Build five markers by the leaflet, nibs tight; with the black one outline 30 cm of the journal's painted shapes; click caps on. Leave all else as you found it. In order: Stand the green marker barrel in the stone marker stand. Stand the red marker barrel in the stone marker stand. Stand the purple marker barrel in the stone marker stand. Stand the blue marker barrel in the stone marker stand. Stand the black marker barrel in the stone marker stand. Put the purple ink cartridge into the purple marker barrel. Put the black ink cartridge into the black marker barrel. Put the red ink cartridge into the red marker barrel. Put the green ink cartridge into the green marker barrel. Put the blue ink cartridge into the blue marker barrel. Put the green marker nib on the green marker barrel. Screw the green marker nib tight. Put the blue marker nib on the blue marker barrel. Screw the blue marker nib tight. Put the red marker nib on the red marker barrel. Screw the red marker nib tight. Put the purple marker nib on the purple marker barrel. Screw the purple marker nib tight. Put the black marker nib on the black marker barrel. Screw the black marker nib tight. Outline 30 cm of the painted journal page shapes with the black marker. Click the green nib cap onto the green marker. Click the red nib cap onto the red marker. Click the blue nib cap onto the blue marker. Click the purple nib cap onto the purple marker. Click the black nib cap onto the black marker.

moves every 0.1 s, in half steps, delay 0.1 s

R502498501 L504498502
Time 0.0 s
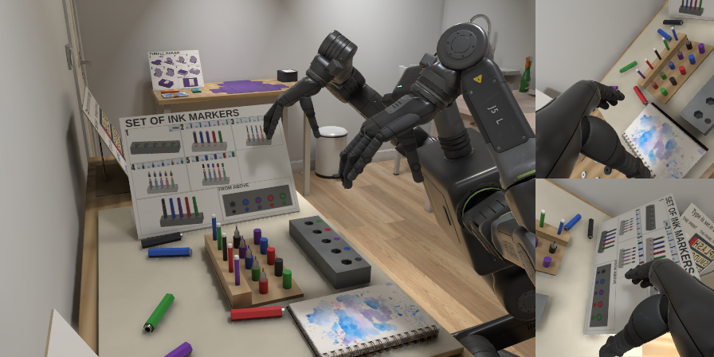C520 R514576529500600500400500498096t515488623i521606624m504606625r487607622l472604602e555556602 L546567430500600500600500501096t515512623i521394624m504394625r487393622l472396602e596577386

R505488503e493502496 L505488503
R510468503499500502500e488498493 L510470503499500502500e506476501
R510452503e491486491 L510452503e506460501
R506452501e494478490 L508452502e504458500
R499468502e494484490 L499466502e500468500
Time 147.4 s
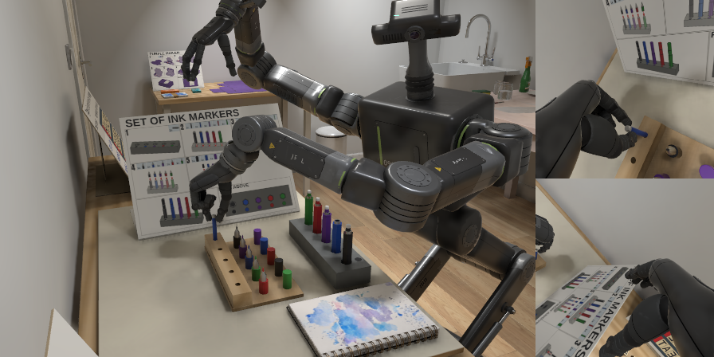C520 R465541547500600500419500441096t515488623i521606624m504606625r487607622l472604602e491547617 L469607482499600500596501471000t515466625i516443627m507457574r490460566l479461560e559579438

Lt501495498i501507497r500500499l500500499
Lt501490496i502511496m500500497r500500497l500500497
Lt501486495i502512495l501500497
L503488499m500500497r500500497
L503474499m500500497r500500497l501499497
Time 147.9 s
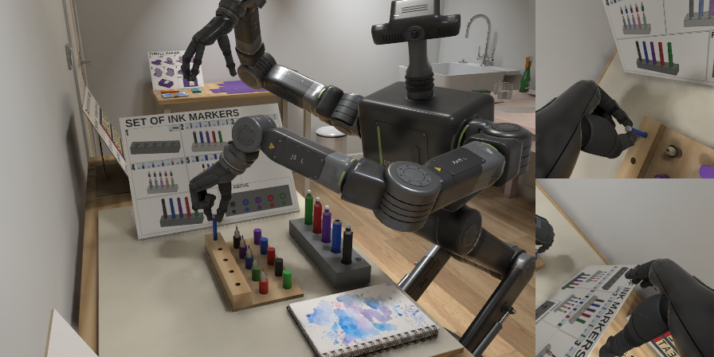C520 R465541547500600500419500441096t515488623i521606624m504606625r487607622l472604602e491547617 L469608482499600500596501471000t515465624i516446626m507457572r490460564l479461558e559579438

L508456498i502512496m500500497
L517440498500498500500m500500497r500500497
L542432491500492500500t502488496m500500497r500500497l500500498
L570434484500486500500e537464458
L596444475500482500500i502513495m500500497r500499497l500500498
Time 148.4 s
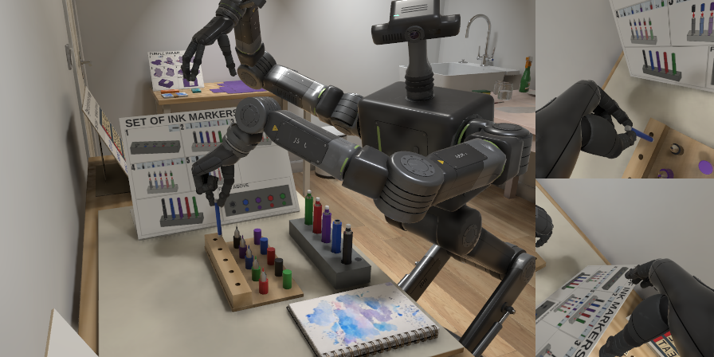C520 R464541547500600500419500441096t515488623i521606624m504606625r487607622l472604602e491547617 L472597481499600500596501473000t515464624i516445626m507457567r490460560l479460554e560574437

L607452475501482498500
L610456474501482498500
L612460475499482497500m500499498r499499499l500499499
L613464473499482497500
L613466473499482497500
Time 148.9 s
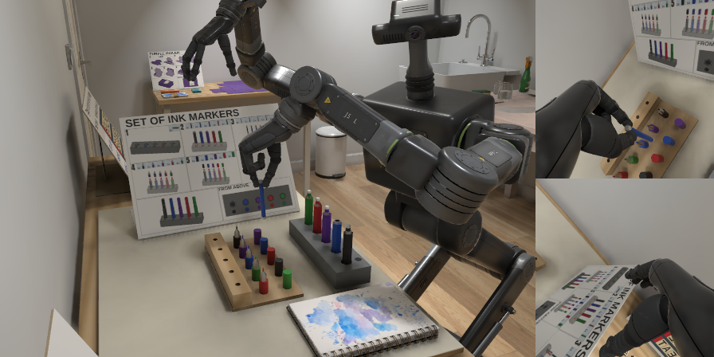C520 R465541547500600500419500441096t515488623i521606624m504606625r487607622l472604602e491547617 L497585475499600500599501489000t515464624i516446626m507457564r490459557l479460552e575568423

L613470473501480498500m500499499r500499499l500499499e571478462
L613474473501482498500
L605482475499484497500
L591494479499486497500
L565506485501488498500
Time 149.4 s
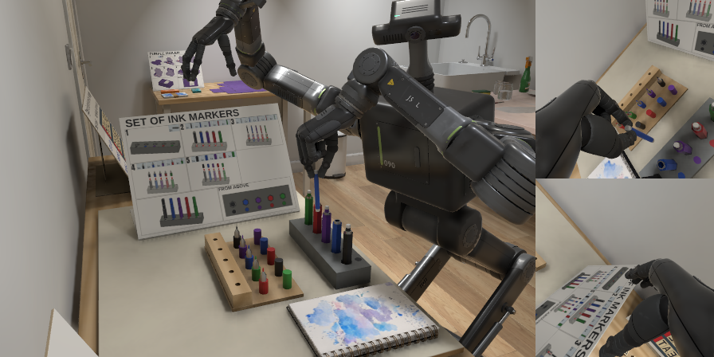C520 R465541547500600500419500441096t515488623i521606624m504606625r487607622l472604602e491547617 L525578468499600500600501505000t515464624i516446626m507455563r490458556l478458551e593564413

L537518491
L515518497
hold
hold
hold
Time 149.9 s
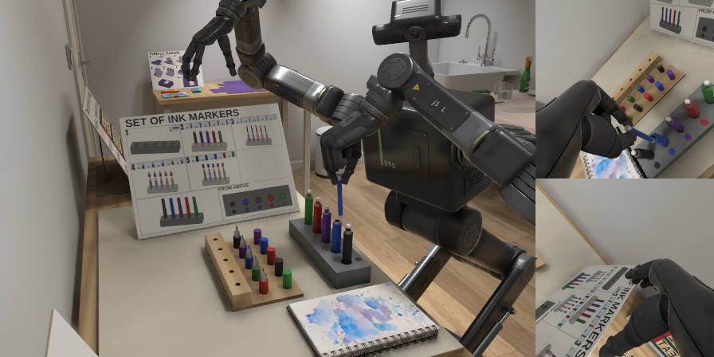C520 R465541547500600500419500441096t515488623i521606624m504606625r487607622l472604602e491547617 L533581467500600500600500510000t515464624i516446626m507455563r490458556l478458551e600565410

hold
L503500499499500506500
L504502500499500513500
L504504500
L504506500502500505500
L503508499
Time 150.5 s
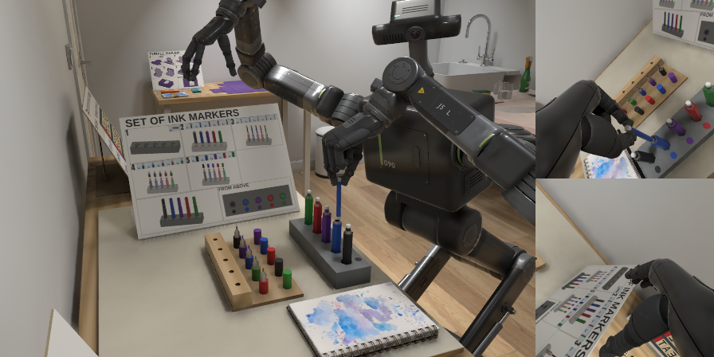C520 R465541547500600500419500441096t515488623i521606624m504606625r487607622l472604602e491547617 L533582467494600500599506510000t515464624i516446626m507455563r490458556l478458551e602567410

L503510499
L502510501
L502508501
L503504499
hold
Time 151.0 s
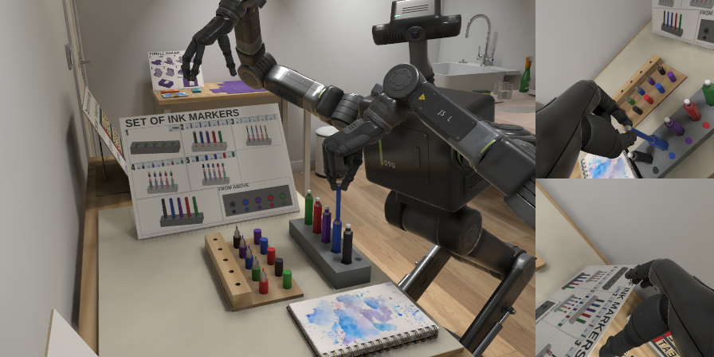C520 R465541547500600500419500441096t515488623i521606624m504606625r487607622l472604602e491547617 L533585467494600500599506510000t515464624i516446626m507455563r490458556l478458551e603569409

hold
hold
L502508501
L502518501
L502532501
L503540499499500502500
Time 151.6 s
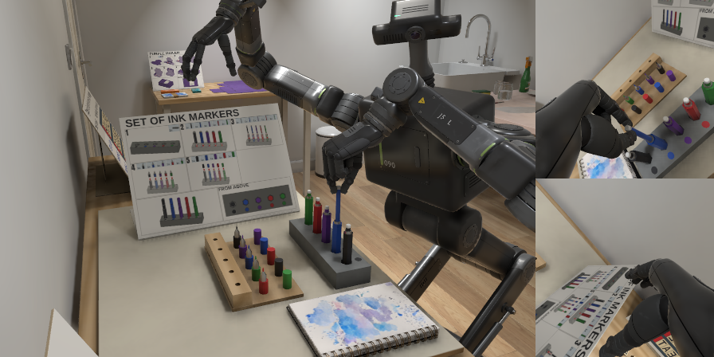C520 R465541547500600500419500441096t515488623i521606624m504606625r487607622l472604602e491547617 L533587467494600500599506510000t515464624i516446626m507455563r490458556l478458551e603570409

L503546499
L503544499
L502538501
L502530501
L502520501
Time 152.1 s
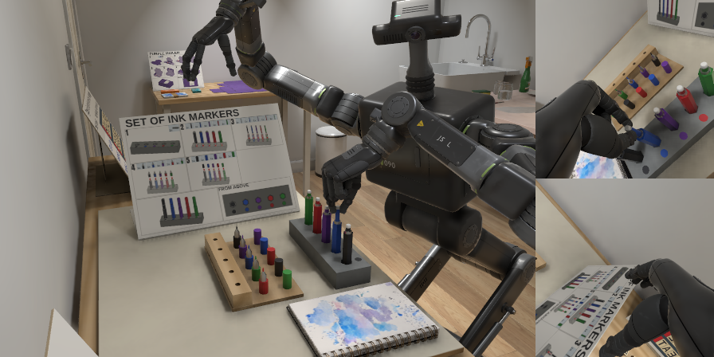C520 R465541547500600500419500441096t515488623i521606624m504606625r487607622l472604602e491547617 L533598467493600500599507510000t515464624i516446626m507455563r490458556l478458551e606577408

L503512499
hold
hold
hold
Lt501492498i502510497r500499500
Lt500497499i500503499
